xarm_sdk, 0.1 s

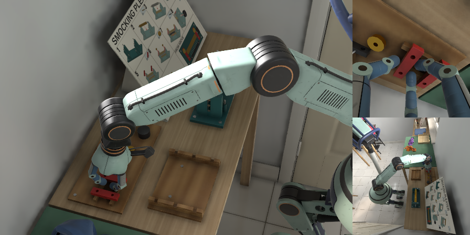R 603 291 24, 21 0 -98, 0 100 0, 23, tips 0 -30 148, 13 8 147, -12 7 147. Base. Camera 171 927 1051, 24 -64 -73, -95 -31 -4
arm.set_servo_cartesian([602.6, 290.9, 23.9, 180.0, 12.4, -179.8])
arm.set_gripper_position(140)
arm.move_thumb(0.0, -30.1, 147.5)
arm.move_index(13.0, 7.5, 146.5)
arm.move_middle(-12.2, 6.7, 146.5)
base.move(0.0, 0.0, 0.0)

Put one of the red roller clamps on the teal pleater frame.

arm.set_servo_cartesian([602.7, 290.9, 23.8, 180.0, 12.3, -179.7])
arm.set_gripper_position(86)
arm.move_thumb(0.0, -22.0, 146.9)
arm.move_index(10.4, 6.2, 146.3)
arm.move_middle(-8.3, 5.8, 146.5)
base.move(-0.2, 0.0, 0.0)
